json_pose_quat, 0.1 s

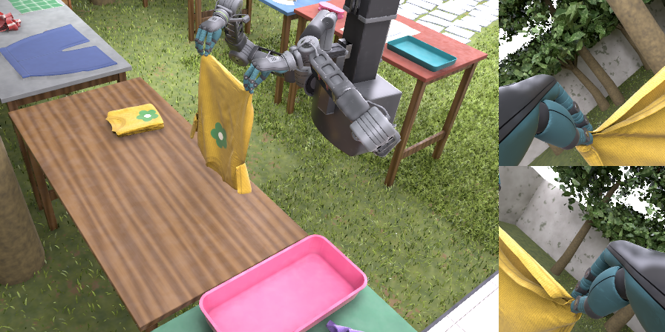R 489 -258 544, 41 29 -86, 72 48 50, 0, tips 15 37 125, 21 51 126, 4 52 127, -12 47 121. L 446 15 543, 49 -8 -87, -86 14 -50, 0, tips 16 -40 125, 21 -52 126, 9 -53 126, -12 -47 122. Base. Camera 1093 1227 1335, -37 -68 -63, -90 44 6
{"right": {"position": [0.489, -0.258, 0.544], "rotation": [0.121, 0.452, 0.853, 0.231], "gripper": 0.000, "thumb": [0.015, 0.037, 0.125], "index": [0.021, 0.051, 0.126], "middle": [0.004, 0.052, 0.127], "ring": [-0.012, 0.047, 0.121]}, "left": {"position": [0.446, 0.015, 0.543], "rotation": [0.169, -0.625, 0.737, -0.195], "gripper": 0.000, "thumb": [0.016, -0.040, 0.125], "index": [0.021, -0.052, 0.126], "middle": [0.009, -0.053, 0.126], "ring": [-0.012, -0.047, 0.122]}, "base": [0.000, 0.000, 0.000]}

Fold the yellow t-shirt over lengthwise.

{"right": {"thumb": [0.021, 0.083, 0.099], "index": [0.018, 0.023, 0.111], "middle": [0.005, 0.036, 0.118], "ring": [-0.012, 0.048, 0.122]}, "left": {"thumb": [0.022, -0.084, 0.098], "index": [0.018, -0.024, 0.111], "middle": [0.005, -0.039, 0.118], "ring": [-0.012, -0.048, 0.122]}}
